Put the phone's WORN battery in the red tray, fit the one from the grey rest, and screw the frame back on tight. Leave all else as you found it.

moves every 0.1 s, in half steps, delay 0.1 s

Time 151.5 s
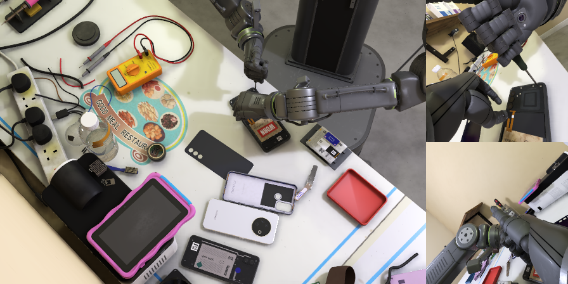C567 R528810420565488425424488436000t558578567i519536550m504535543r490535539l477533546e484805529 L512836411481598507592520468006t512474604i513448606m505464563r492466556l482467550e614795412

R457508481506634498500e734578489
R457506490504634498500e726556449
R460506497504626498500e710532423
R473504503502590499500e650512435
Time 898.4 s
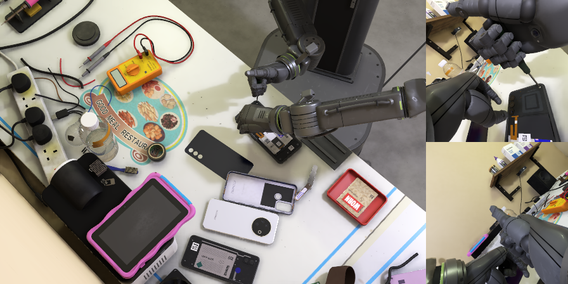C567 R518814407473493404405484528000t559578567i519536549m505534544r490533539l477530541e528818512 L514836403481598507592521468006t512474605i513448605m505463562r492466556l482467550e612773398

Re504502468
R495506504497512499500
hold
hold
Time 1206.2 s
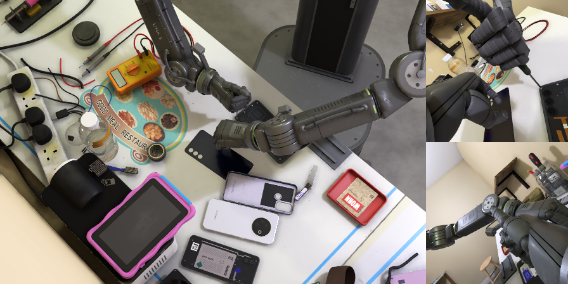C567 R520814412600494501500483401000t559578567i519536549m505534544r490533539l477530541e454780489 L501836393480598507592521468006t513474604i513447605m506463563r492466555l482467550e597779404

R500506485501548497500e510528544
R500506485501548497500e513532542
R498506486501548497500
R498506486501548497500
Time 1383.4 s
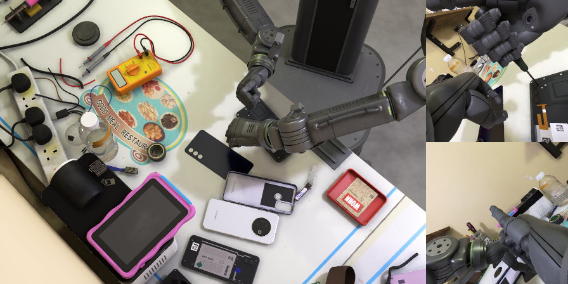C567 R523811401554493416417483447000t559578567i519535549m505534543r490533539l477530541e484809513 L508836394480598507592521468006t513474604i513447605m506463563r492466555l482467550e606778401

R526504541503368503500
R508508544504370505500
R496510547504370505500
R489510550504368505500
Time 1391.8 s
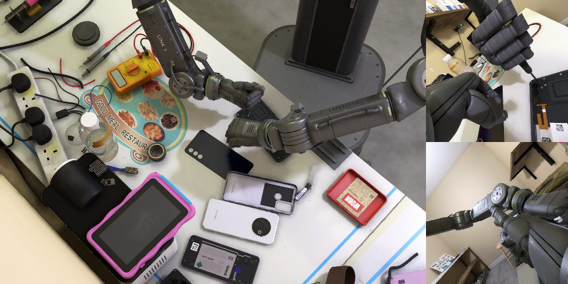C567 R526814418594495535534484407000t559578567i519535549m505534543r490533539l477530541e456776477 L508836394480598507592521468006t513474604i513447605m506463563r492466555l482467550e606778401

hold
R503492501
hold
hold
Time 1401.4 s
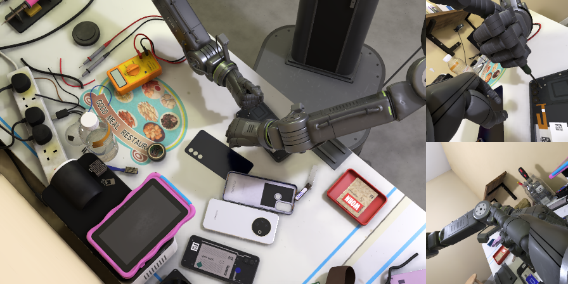C567 R528814410597496477477483404000t559578567i519536549m505534544r490533539l477530541e457785496 L508836394480598507592521468006t513474604i513447605m506463563r492466555l482467550e606778401

R498504486501550497500e540556555
R496504484501550497500
R496504484499550498500
R494504485499552498500
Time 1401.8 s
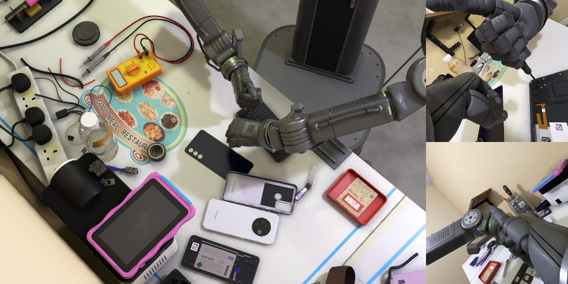C567 R527814406587496450450483415000t559578567i519536549m505534544r490533539l477530541e464795505 L508836394480598507592521468006t513474604i513447605m506463563r492466555l482467550e606778401

R493504488499552498500
R491504489499554498500
R490504487499554498500
R488504488499554498500e593552524
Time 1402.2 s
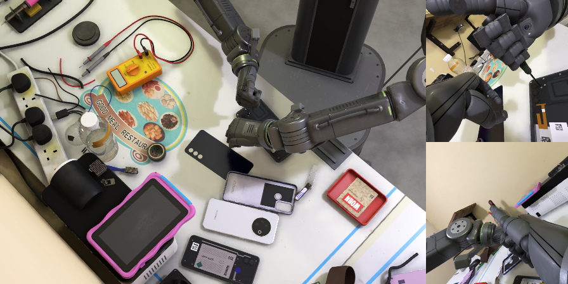C567 R524814403568496426427483434000t559578567i519536549m505534544r490533539l477530541e479806514 L508836394480598507592521468006t513474604i513447605m506463563r492466555l482467550e606778401

R487504490501554497500
R485504491501554497500
R485504491499554498500
R484504494499554498500
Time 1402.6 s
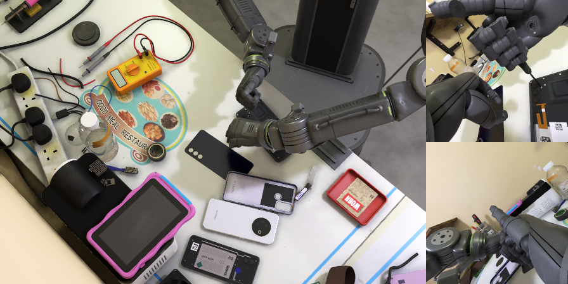C567 R521814400542496409410483460000t559578567i519536549m505534544r490533539l477530541e494813516 L508836394480598507592521468006t513474604i513447605m506463563r492466555l482467550e606778401

R484504494499554498500
R485504495499554498500
R483504496499554498500e570518466
R484504498499554498500e556512457
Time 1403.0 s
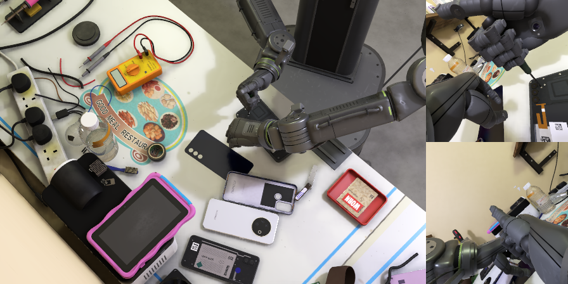C567 R517814399512496401402483489000t559578567i519536549m505534544r490533539l477530541e509817513 L508836394480598507592521468006t513474604i513447605m506463563r492466555l482467550e606778401

R483504501499554498500e554510453
R483504501500554500500e565508453
R484504503498552501500
R486504504497546499500
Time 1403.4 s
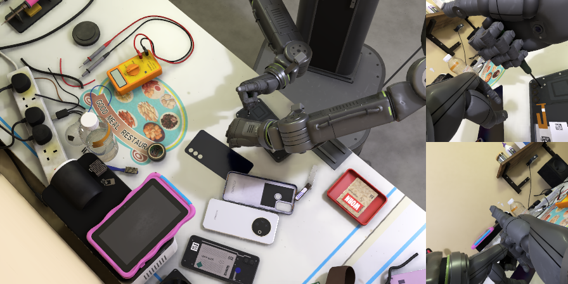C567 R513814398481496402404483520000t559578567i519536549m505534544r490533539l477530541e519819505 L508836394480598507592521468006t513474604i513447605m506463563r492466555l482467550e606778401

R489502505497538499500
R491500504499526498500
R494494502
R498490501
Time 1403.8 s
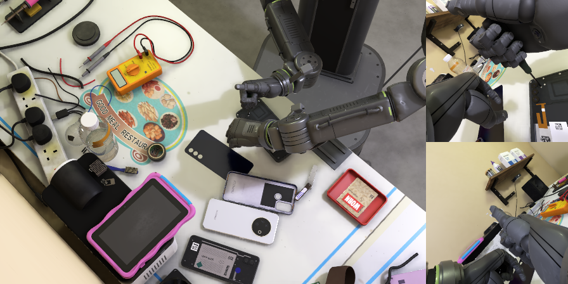C567 R511814399464497407408483536000t559578567i519536549m505534544r490533539l477530541e525819501 L508836394480598507592521468006t513474604i513447605m506463563r492466555l482467550e606778401

R499488503
R501490502
hold
hold
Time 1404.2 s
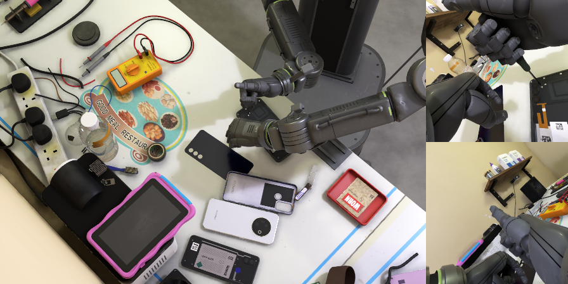C567 R511813399463496407408483537000t559578567i519536549m505534543r490533539l477530541e526819501 L508836394480598507592521468006t513474604i513447605m506463563r492466555l482467550e606778401

hold
R513498501498458501500
R529496501498414501500e382496571
R541496509498382501500e328480585
R545496518500372500500e303456568
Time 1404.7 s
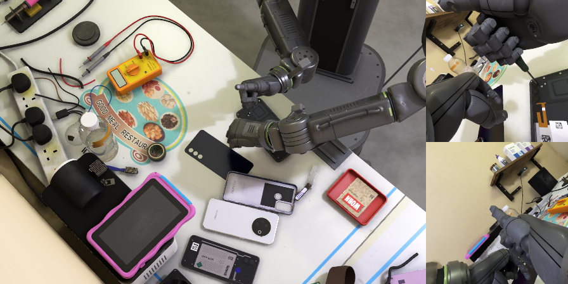C567 R514812398491495401402483509000t559578567i519536549m505534543r490533539l477530541e511818509 L508836394480598507592521468006t513474604i513447605m506463563r492466555l482467550e606778401

R543498525500370500500e292430537
R541498531500368500500e289406499
R535500537501368502500e289376452
R524504542502370504500
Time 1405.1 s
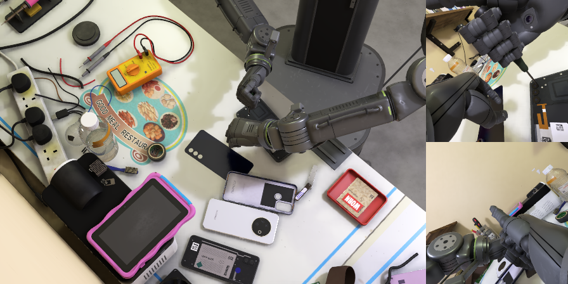C567 R525811402562493422422483439000t559578567i519536549m505534543r490533539l477530541e476804511 L508836394480598507592521468006t513474604i513447605m506463563r492466555l482467550e606778401

R509508546504372505500
R497508549504370505500
R489508550504368505500
R486510549505372507500
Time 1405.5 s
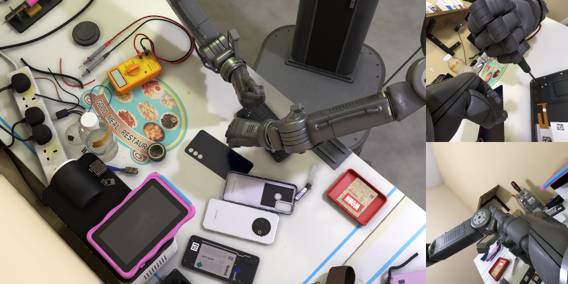C567 R528811411599492485484481403000t559578567i519536549m505534543r490533539l477530541e455781490 L508836394480598507592521468006t513474604i513447605m506463563r492466555l482467550e606778401

R487510536506406508500
R491508521
R498506510502480504500
hold
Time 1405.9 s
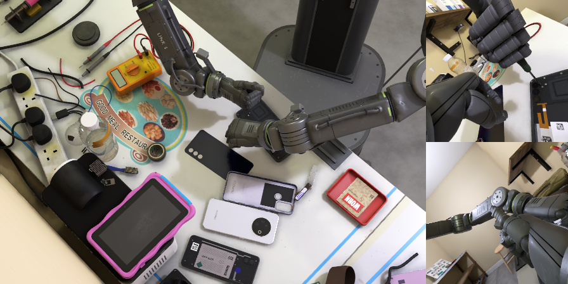C567 R526813418594495533532483407000t559578567i519536549m505534543r490533539l477530541e455776478 L508836394480598507592521468006t513474604i513447605m506463563r492466555l482467550e606778401

R503504503
R503504501
hold
hold
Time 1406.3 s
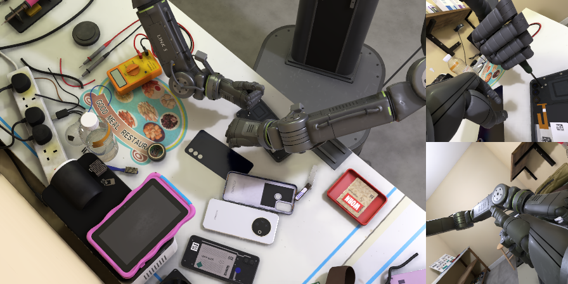C567 R526814418594495535533483407000t559578567i519536549m505534543r490533539l477530541e456776477 L508836394480598507592521468006t513474604i513447605m506463563r492466555l482467550e606778401

hold
R501500502
hold
R500502500
R500504500
R501506497500510500500
R504506494500520500500
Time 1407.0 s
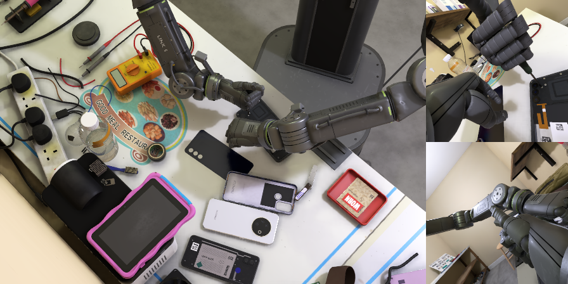C567 R526814418594496534533483407000t559578567i519536549m505534544r490533539l477530541e456776477 L508836394480598507592521468006t513474604i513447605m506463563r492466555l482467550e606778401

R505504491500532500500
R506504489502540499500
R505504485502546499500
R505504485501548497500
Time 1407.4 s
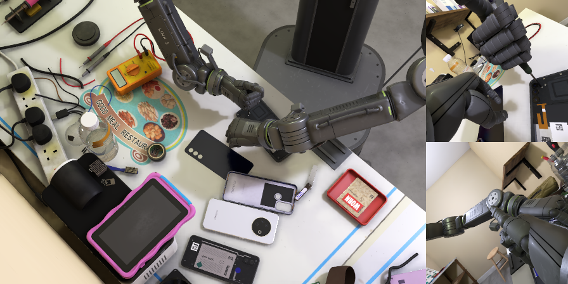C567 R527814415599497513512483402000t559578567i519536549m505534544r490533539l477530541e455778484 L508836394480598507592521468006t513474604i513447605m506463563r492466555l482467550e606778401

R503504486501548497500
R502504484501548497500
R500504485501550497500
R499504483499550498500
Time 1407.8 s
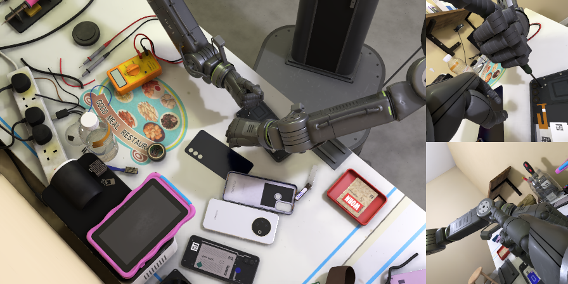C567 R528814411599496485484483403000t559578567i519536549m505534544r490533539l477530541e456783493 L508836394480598507592521468006t513474604i513447605m506463563r492466555l482467550e606778401

R498504486499550498500e529550553
R497504484499550498500
R496504484501550497500
R496504484501550497500
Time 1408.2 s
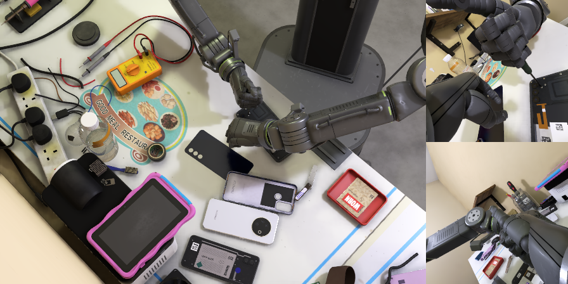C567 R527814407590496457457483411000t559578567i519536549m505534544r490533539l477530541e461792503 L508836394480598507592521468006t513474604i513447605m506463563r492466555l482467550e606778401

R494504485499552498500
R494504485499552498500
R490504487499554498500
R490504487499554498500
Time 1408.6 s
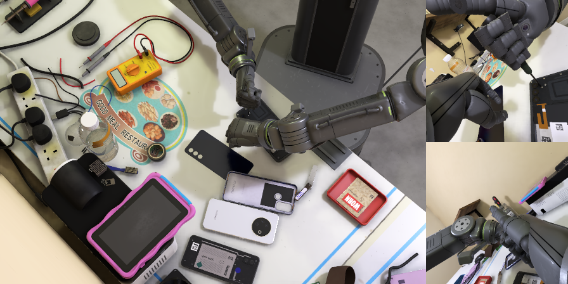C567 R525814404574496432433483428000t559578567i519536549m505534544r490533539l477530541e475803512 L508836394480598507592521468006t513474604i513447605m506463563r492466555l482467550e606778401

R488504488499554498500e593552526
R486504488499554498500e593544515
R485504491499554498500e592540507
R485504491499554498500e593536500
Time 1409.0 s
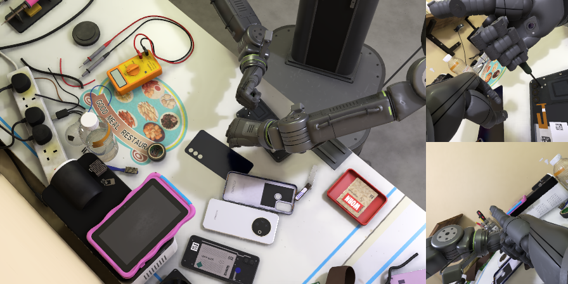C567 R522814401549496413414483452000t559578567i519536549m505534544r490533539l477530541e490811516 L508836394480598507592521468006t513474604i513447605m506463563r492466555l482467550e606778401

R484504492499556498500e592532492
R484504494499556498500
R482504494499554498500
R483504496500554500500e573518467
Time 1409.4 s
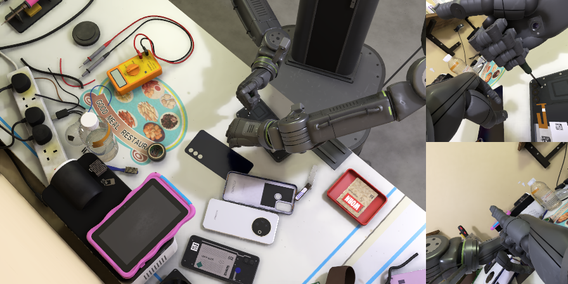C567 R518814399519496402403483482000t559578567i519536549m505534544r490533539l477530541e506816514 L508836394480598507592521468006t513474604i513447605m506463563r492466555l482467550e606778401

R484504498499554498500e558514458
R482504499497554499500e559510454
R483502501497554499500e572508455
R484504503497554499500e582504457
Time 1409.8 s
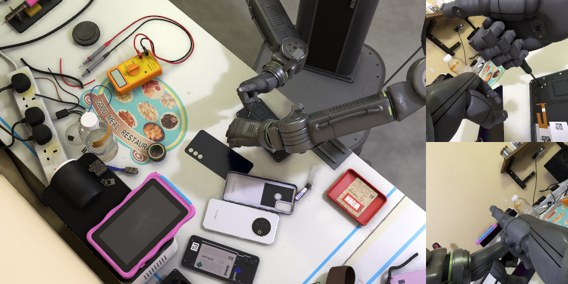C567 R514814398488496401402483512000t559578567i519536549m505534544r490533539l477530541e516818507 L508836394480598507592521468006t513474604i513447605m506463563r492466555l482467550e606778401

R486504504500548500500e569500458
R488502503500538500500e544498460
R492498501497524499500e520498470
R494494502
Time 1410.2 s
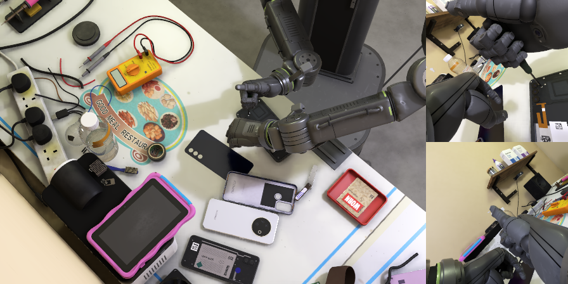C567 R511814399465497406408483535000t559578567i519536549m505534544r490533539l477530541e525818501 L508836394480598507592521468006t513474604i513447605m506463563r492466555l482467550e606778401

R496490502
R499488503
R501490502
R501494502
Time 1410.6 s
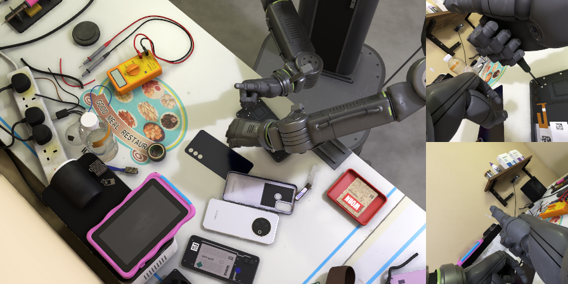C567 R511813399464496407408483536000t559578567i519536549m505534543r490533539l477530541e525818501 L508836394480598507592521468006t513474604i513447605m506463563r492466555l482467550e606778401

hold
hold
R513496501500458500500
R529496501500416500500
R541496509500384500500e331480584
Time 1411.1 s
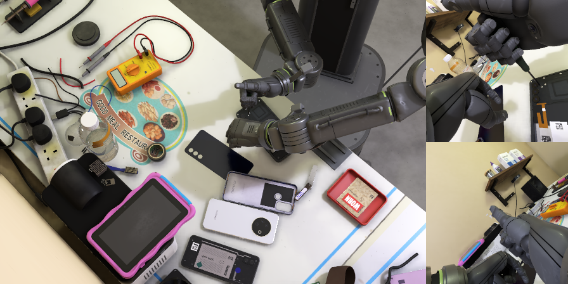C567 R512812398475496403405483525000t559578567i519536549m505534543r490533539l477530541e519819506 L508836394480598507592521468006t513474604i513447605m506463563r492466555l482467550e606778401

R545498518500374500500e302458566
R543498525498370501500e288432537
R541498531498368501500e288406500
R535500537501368502500e289376452
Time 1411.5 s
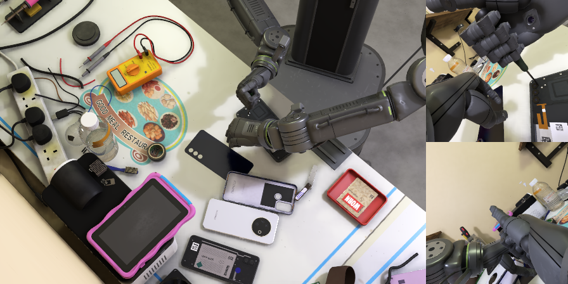C567 R522812400546494411412483456000t559578567i519536549m505534543r490533539l477530541e485809514 L508836394480598507592521468006t513474604i513447605m506463563r492466555l482467550e606778401

R526504541503368503500
R510508546504370505500
R496508547504370505500
R489510550504368505500
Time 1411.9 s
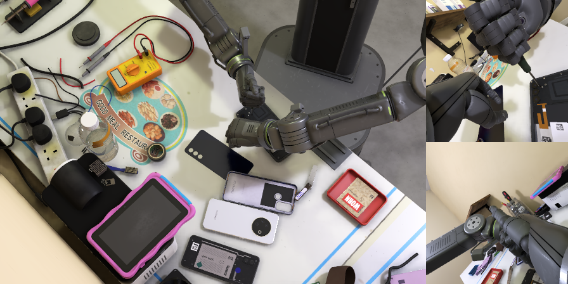C567 R529811408594493467467481408000t559578567i519536549m505534543r490533539l477530541e457786495 L508836394480598507592521468006t513474604i513447605m506463563r492466555l482467550e606778401

R484510550505372507500
R488510538505406507500
R491508521503448507500
hold
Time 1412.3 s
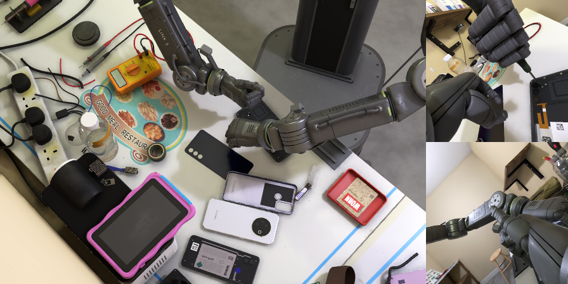C567 R526813417595494530529483406000t559578567i519536549m505534543r490533539l477530541e455776478 L508836394480598507592521468006t513474604i513447605m506463563r492466555l482467550e606778401

R502502504
R503504503
R503504501
hold
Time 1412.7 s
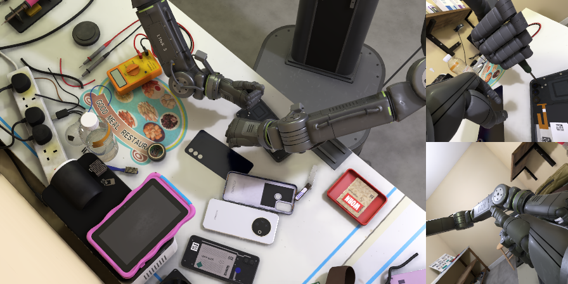C567 R526814418594496535534483407000t559578567i519536549m505534543r490533539l477530541e456776477 L508836394480598507592521468006t513474604i513447605m506463563r492466555l482467550e606778401

hold
R501504502
R498506501500502500500
R499506498500510500500
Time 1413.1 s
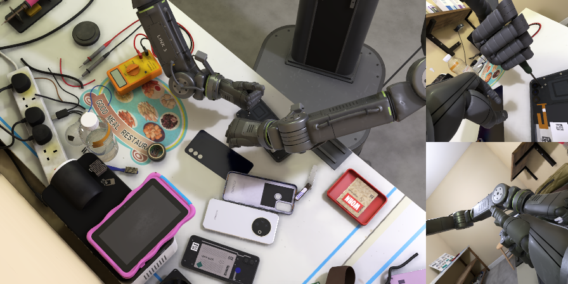C567 R526814418594496535534483407000t559578567i519536549m505534544r490533539l477530541e456776477 L508836394480598507592521468006t513474604i513447605m506463563r492466555l482467550e606778401

R502506495502520499500
R505506491501532497500
R506506489501540497500
R505506487502544499500
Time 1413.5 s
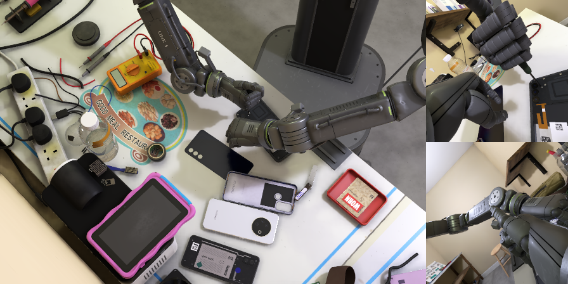C567 R527814416598497520519482403000t559578567i519536549m505534544r490533539l477530541e455777482 L508836394480598507592521468006t513474604i513447605m506463563r492466555l482467550e606778401

R505506485502548499500
R503506486501548497500
R502504484501550497500
R500506485501550497500
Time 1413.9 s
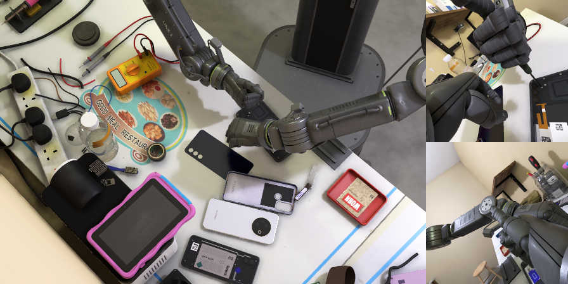C567 R528814412600497492492482402000t559578567i519536549m505534544r490533539l477530541e455781491 L508836394480598507592521468006t513474604i513447605m506463563r492466555l482467550e606778401

R500504485501550497500
R498504486501550497500
R497504484501550497500e538554554
R496504484499550498500
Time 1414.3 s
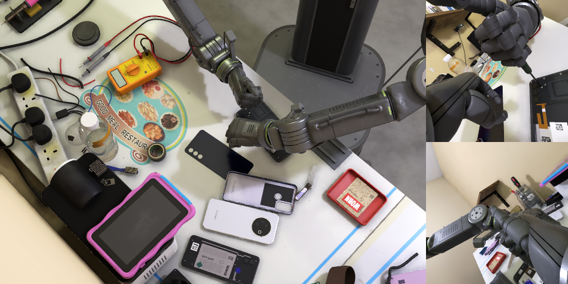C567 R527814408593497464464483408000t559578567i519536549m505534544r490533539l477530541e459789501 L508836394480598507592521468006t513474604i513447605m506463563r492466555l482467550e606778401

R496504484499550498500
R494504485499550498500
R492504486499552498500
R490504487499554498500
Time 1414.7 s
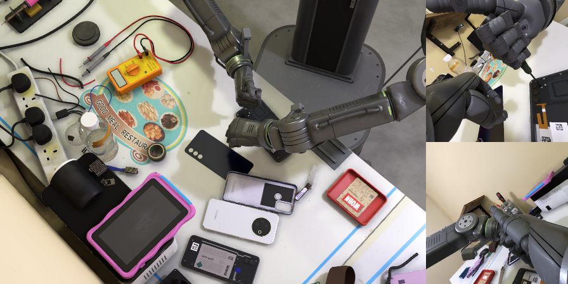C567 R526814405579497439439482423000t559578567i519536549m505534544r490533539l477530541e470800510 L508836394480598507592521468006t513474604i513447605m506463563r492466555l482467550e606778401

R490504487499554498500
R488504488499556498500
R486506488499556498500
R485506491499556498500e592540507
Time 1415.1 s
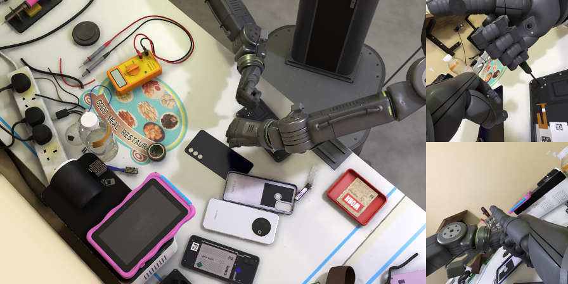C567 R523814402556496417418482446000t559578567i519536549m505534544r490533539l477530541e487810516 L508836394480598507592521468006t513474604i513447605m506463563r492466555l482467550e606778401

R485506491499554498500
R485504491499554498500
R484504492499554498500
R482504494499556498500
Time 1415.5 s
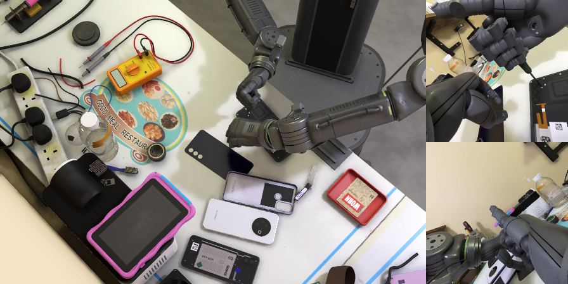C567 R519814399527497404405483474000t559578567i519536549m505534544r490533539l477530541e502815515 L508836394480598507592521468006t513474604i513447605m506463563r492466555l482467550e606778401

R483504496499556498500e575518466
R484504498497554499500e558514456
R482504499497554499500e556510453
R483504501497554499500e570508455
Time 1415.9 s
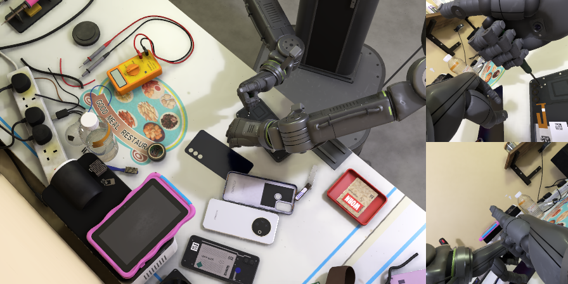C567 R515814398495497400402483505000t559577567i519536549m505534544r490533539l477530541e513818509 L508836394480598507592521468006t513474604i513447605m506463563r492466555l482467550e606778401

R484504503497552499500e580504458
R486504504497546499500e568500461
R488504503497538499500e542498461
R492500501497524499500e520498470
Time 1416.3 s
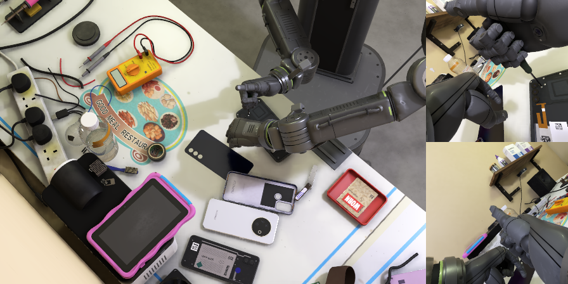C567 R512814399468497405407483532000t559577567i519536549m505534544r490533539l477530541e525818502 L508836394480598507592521468006t513474604i513447605m506463563r492466555l482467550e606778401

R494496500e506500482
R496492502
R499488503
hold
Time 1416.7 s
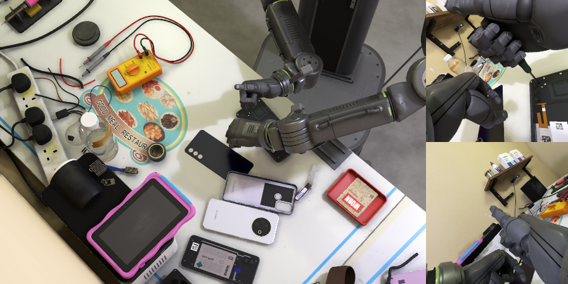C567 R511814398464496407408483536000t559578567i519536549m505534543r490533539l477530541e525819501 L508836394480598507592521468006t513474604i513447605m506463563r492466555l482467550e606778401

hold
hold
hold
R513496501500458500500
R529496501500416500500
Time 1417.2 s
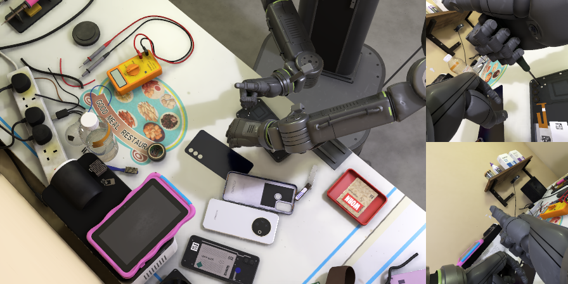C567 R511813398465496407408483535000t559578567i519536549m505534543r490533539l477530541e524819502 L508836394480598507592521468006t513474604i513447605m506463563r492466555l482467550e606778401

R541496509500384500500e331480584
R545496518498374501500e302456566
R543498525498370501500e288430537
R541498531498368501500e288406500
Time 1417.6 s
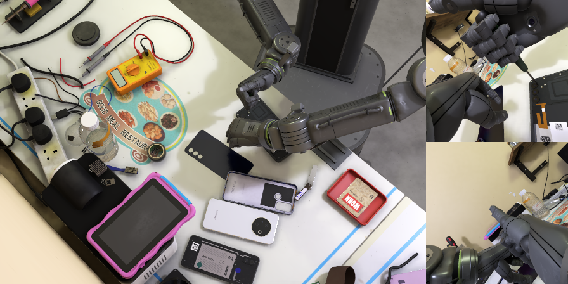C567 R519812399528495404405483473000t559578567i519536549m505534543r490533539l477530541e494813514 L508836394480598507592521468006t513474604i513447605m506463563r492466555l482467550e606778401

R535500537501368502500e289376452
R526504541503368503500
R510508546504370505500
R497508549504370505500
